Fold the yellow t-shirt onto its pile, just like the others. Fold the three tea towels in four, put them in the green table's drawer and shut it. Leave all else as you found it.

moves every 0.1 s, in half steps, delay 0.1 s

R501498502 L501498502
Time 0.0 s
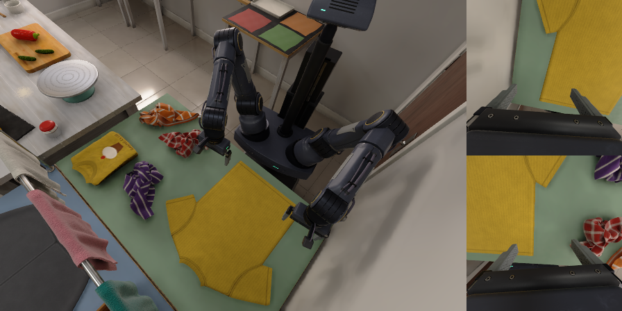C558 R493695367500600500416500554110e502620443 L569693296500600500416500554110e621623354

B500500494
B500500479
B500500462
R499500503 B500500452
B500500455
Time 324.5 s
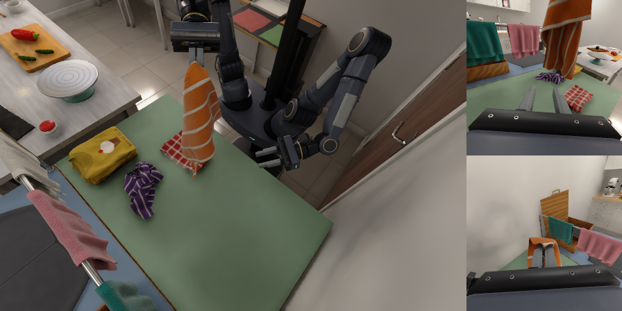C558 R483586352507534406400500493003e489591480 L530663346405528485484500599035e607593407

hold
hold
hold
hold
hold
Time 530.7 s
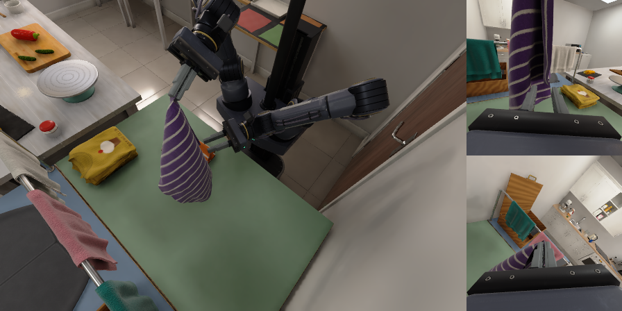C558 R472586337460534415427432507002e484595459 L486658354409511459459500591029e601605367

hold
R499498503
hold
hold
hold
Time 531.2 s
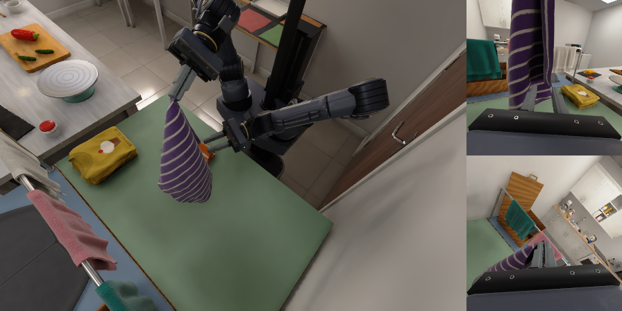C558 R472586337460534415428431507002e484595459 L486658354409511459459500591029e601605367

hold
hold
hold
hold
hold
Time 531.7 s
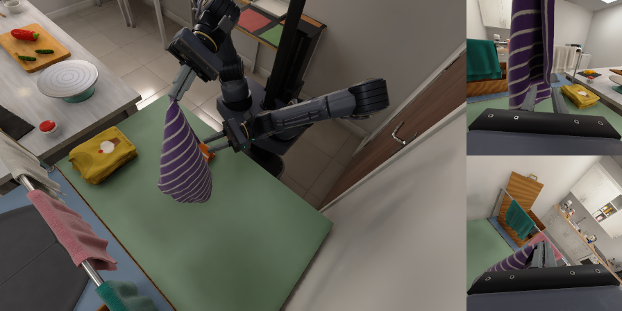C558 R472586337460534415428431507002e484595459 L486658354409511459459500591029e601605367

hold
hold
hold
hold
hold
hold
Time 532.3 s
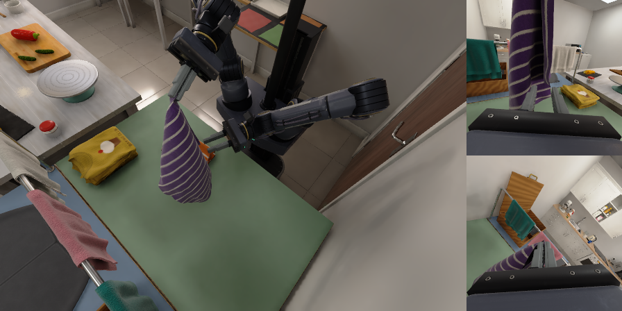C558 R472586337460534415428431507002e484595459 L486658354409511459459500591029e601605367

hold
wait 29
L499492507501496502500
L498488513499494503504
L495486516499492503500
L496488514498490501500
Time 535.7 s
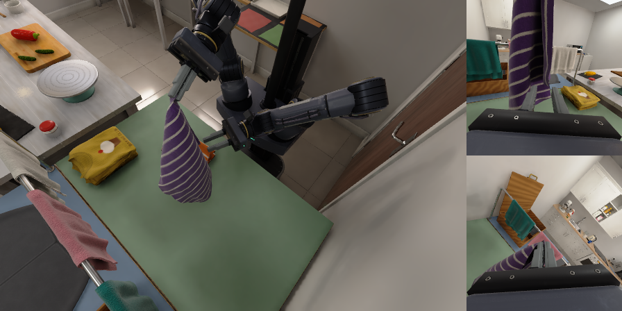C558 R472586337460534415428431507002e484595459 L485656356410510457457500590029e599604367

L495490512498488501500
L494492510498486501500
L492494507500486500500
L492494507500486500500
L496498505500490500500
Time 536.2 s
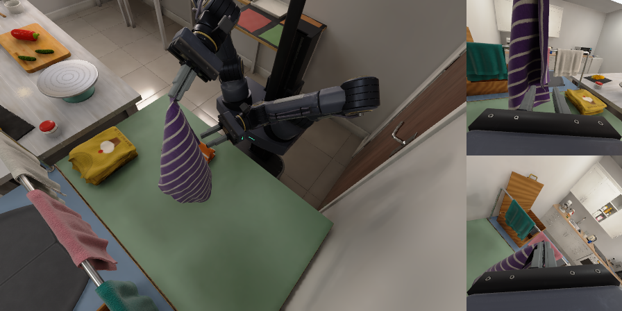C558 R472586337460534415428431507002e484595459 L484655357416509447447500585033e591604366

hold
R502498504 L501498502
hold
hold
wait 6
L494500497
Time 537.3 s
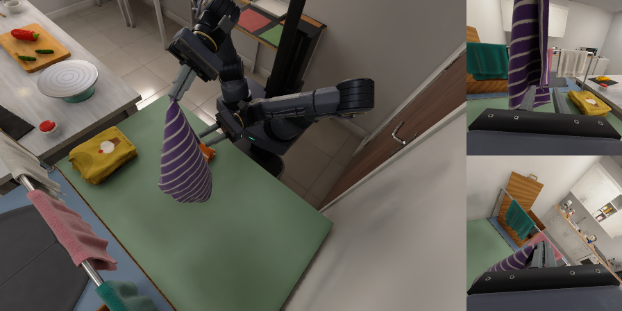C558 R472586337460534415428431507002e484595459 L483654358417509444444500583033e590604366

L485500490
L481502485
L481500485
L483500486
L484500488
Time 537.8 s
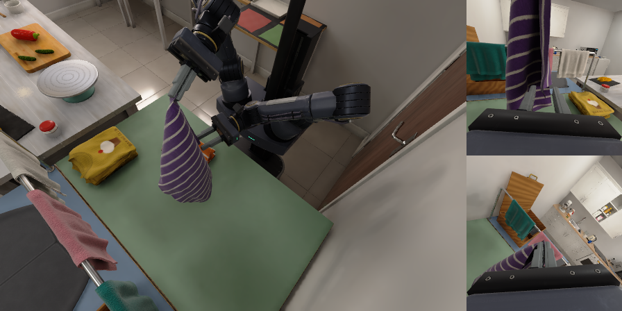C558 R472586337460534415428431507002e484595459 L479655354417509444444500583033e587606362

L489500492
hold
hold
L502498504500500500492
hold
hold
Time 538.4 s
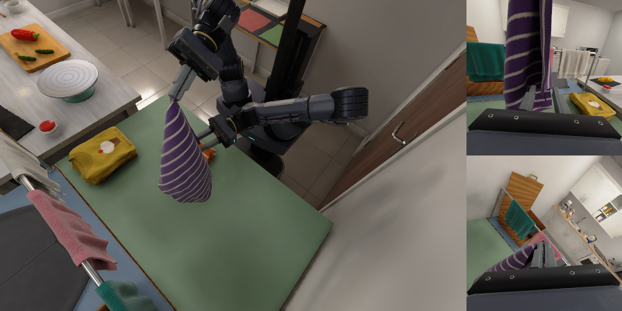C558 R472586337460534415428431507002e484595459 L477655353417509444444500583033e586607361

hold
hold
hold
L501498502500500500492
hold
hold
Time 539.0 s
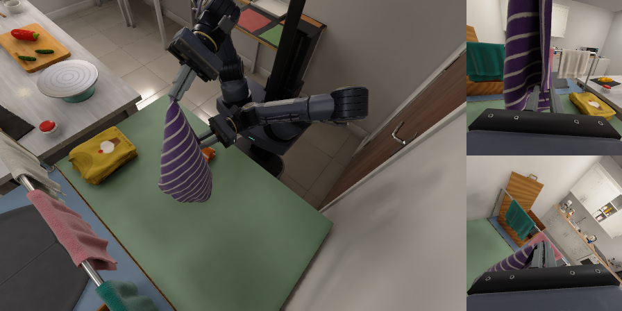C558 R472586337460534415428431507002e484595459 L477655353417509444444500583017e586607361

L501500502500500500492
hold
L501500502500500500495
hold
hold
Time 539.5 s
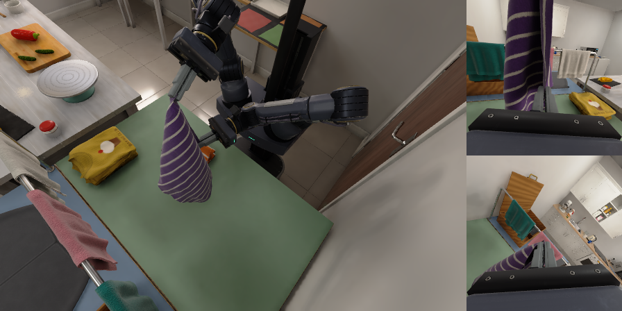C558 R472586337460534415428431507002e484595459 L477655353417509444444500583002e586607361

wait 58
R495504503496502488500 L511494499500502500500
R490508503489504476500 L522490495497504499500
R486510503486506469500 L527488492497504499500
R486510503487506468500 L527490492499506498500
R486510503487506468500 L527492492499506498500e542486527
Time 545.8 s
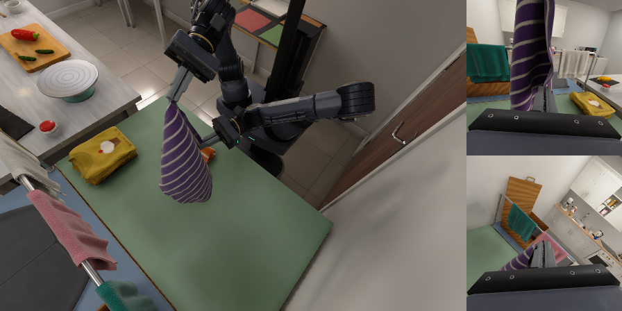C558 R470588337463534414418445514002e482595461 L481654351416509446446501584002e594604366

R486510503487506468500 L527492492499504498500e540486531
R486510503487506468500 L526490493499504498500e535486536
R486510503487506468500 L526490493499506498500
R486508503486508469500 L527490492497506499500
R486510503487508468500 L527490492496506497500
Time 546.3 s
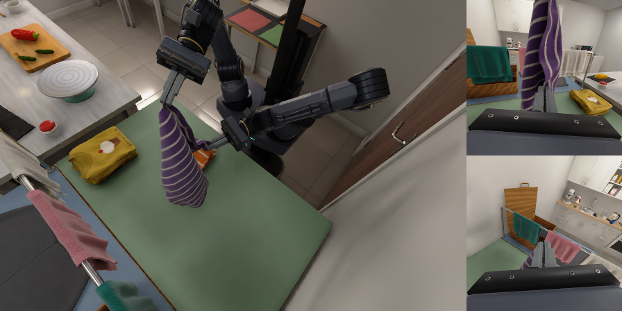C558 R466591337468535412407472523002e480595463 L488652349414510450450502587002e603600376

R488510504489506467500 L526484486497506495500
R490512503491506466500 L530478479495508491500
R495510503491508466500 L531478474494508489500
R494512501491508466500 L531480474494508489500
R492512502491506466500 L530480475494508489500
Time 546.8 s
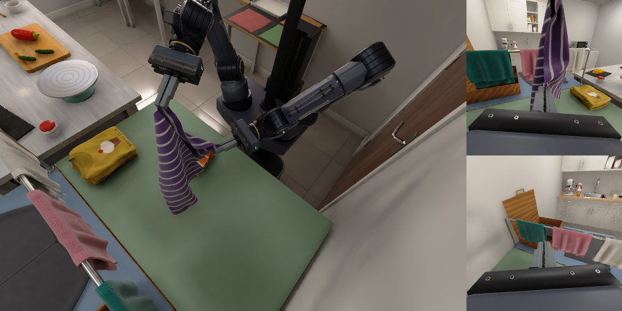C558 R464594337472536411405502531002e478596465 L495648343412514455456509589002e604593398

R492512502494506467500 L528478476493508490500
R493510504494506467500 L530476475493508490500
R494510501494506467500 L531476474495508491500
R494512501491506466500 L532476476494508489500
R494512501491508466500 L531478477494510489500
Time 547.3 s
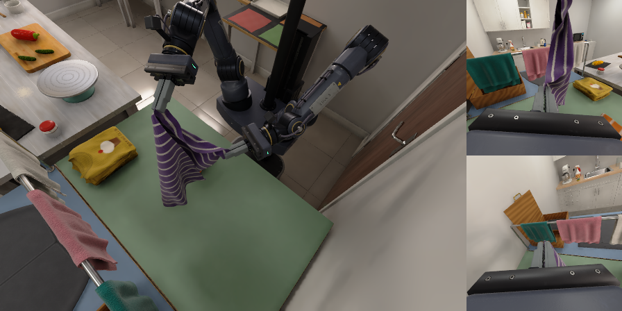C558 R461597337478538410412531535002e477596466 L503642336410519460463517591002e604592408

R493510504492508468500 L528480476494510489500
R494510501494506467500 L529478473493508490500
R496514500495506466500 L522478470490508485500
R499514498498506467500 L514476467485508481500
R501514497501506468500 L510476463482508480500
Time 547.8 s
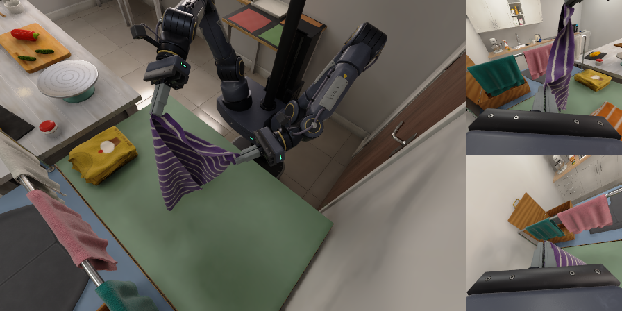C558 R460601337484538409428558537002e475597466 L509637329410527466473527592002e604592408

R503514496501504468500 L510474463482506480500
R503514496500504466500 L510474460482506480500
R501512497498506467500 L511474462482506480500
R501512497498506467500 L511476462482508480500
R501514497500506466500 L511474462484508479500
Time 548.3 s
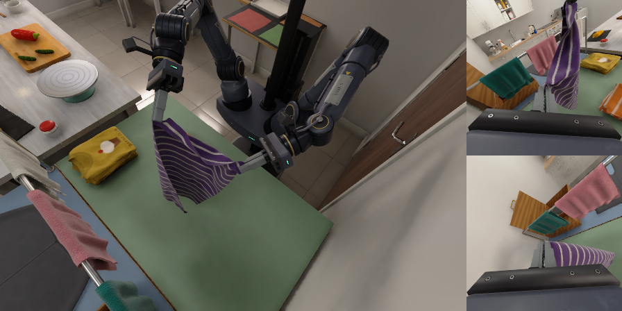C558 R460605335491542410449576541002e473598464 L512631318414538466485545588002e604592402

R503514496500504466500 L510474463484508479500
R503514496500506466500 L510474460482506480500
R501512497500506466500 L511474462482506480500
R501512497501506468500 L511474462482506480500
R502510499500504475500 L506480474487506484500
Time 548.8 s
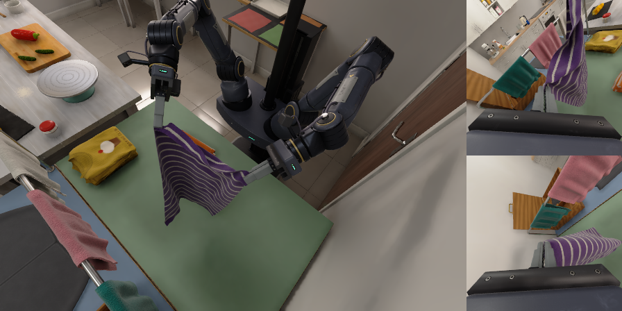C558 R460609334500544410476587543002e471599462 L515624308420548465500559581002e606595392

R503506501502504483500 L500490484490506490500e497506474
R502502504504504486500 L497494490493504492500e490500485
R501500502504504486500 L496494493493504492500e484498488
R500502500503504485500 L497494490493504492500e481498490
R503504501504506482500 L496492488493506490500e474498489
